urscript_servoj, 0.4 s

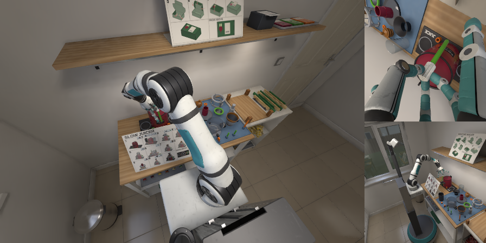R joints -24 36 89 -36 60 -16, 657 126 284, 21 -46 -86, 54 79 -30, 15, tips 0 -15 145, 100 -33 140, 9 13 145, -9 13 145, -100 -33 140. Torso joints 833. Base. Head -20 52. Camera 14 163 912, 58 -21 -79, -34 -94 0
servoj([-0.4159, 0.6303, 1.5504, -0.6222, 1.0495, -0.2863])
rq_move(230)
set_thumb([0.000, -0.015, 0.145])
set_index([0.100, -0.033, 0.140])
set_middle([0.009, 0.013, 0.145])
set_ring([-0.009, 0.013, 0.145])
set_little([-0.100, -0.033, 0.140])
set_torso([0.833])
set_base([0.000, 0.000, 0.0000])
set_head([-0.3485, 0.9069])

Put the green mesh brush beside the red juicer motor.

servoj([-0.5303, 0.7370, 1.5462, -0.8014, 0.8915, 0.0626])
rq_move(254)
set_thumb([0.000, 0.007, 0.130])
set_index([0.100, -0.032, 0.140])
set_middle([-0.002, -0.007, 0.131])
set_ring([0.001, -0.006, 0.132])
set_little([-0.100, -0.032, 0.140])
set_base([0.000, 0.000, 0.0001])
